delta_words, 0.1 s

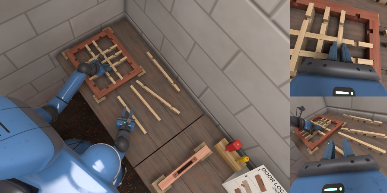R 19 1336 402, 12 37 92, 99 0 -13, 28. L -112 1450 722, 56 71 42, 60 0 -80, 15. Base. Camera 1482, 8 94 34, 100 -9 0

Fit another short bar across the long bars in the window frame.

R right 0 L right 0 tipaway 0 open 13 B500500500
